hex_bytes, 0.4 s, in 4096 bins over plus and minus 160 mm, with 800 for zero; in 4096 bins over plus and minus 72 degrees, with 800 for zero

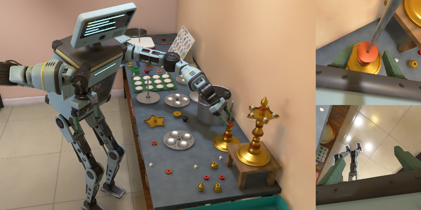R -310 787 1109, 0 100 0, -54 0 -84, 110. L 396 1003 1413, 60 71 -37, -55 3 -84, 67. Base. Camera 1169, 0 54 84, 100 0 0

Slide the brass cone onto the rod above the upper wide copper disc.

8008008008008008000006B48034717F97FA7F864D800800800
